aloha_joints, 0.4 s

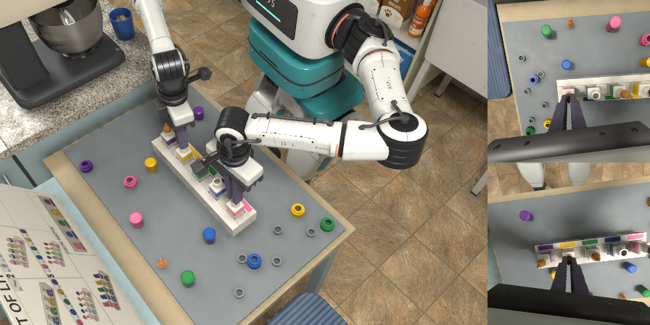R joints 97 -1 -97 73 -81 85 -97, 461 65 127, 0 0 -100, 17 99 0, 9. L joints 105 57 -107 107 97 -84 -121, 440 279 126, 0 0 -100, 17 -98 0, 9. Torso joints 327. Base. Camera 729 717 1019, -33 -47 -82, -82 57 1
[1.837, 0.993, -1.864, 1.875, 1.690, -1.465, -2.112, 0.07, 1.699, -0.017, -1.700, 1.280, -1.408, 1.486, -1.686, 0.07, 0.327, 0.000, 0.000, 0.000]

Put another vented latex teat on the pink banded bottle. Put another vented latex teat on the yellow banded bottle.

[1.827, 0.994, -1.867, 1.877, 1.681, -1.456, -2.110, 0.25, 1.691, -0.018, -1.706, 1.282, -1.415, 1.477, -1.685, 0.25, 0.327, 0.000, 0.000, 0.000]
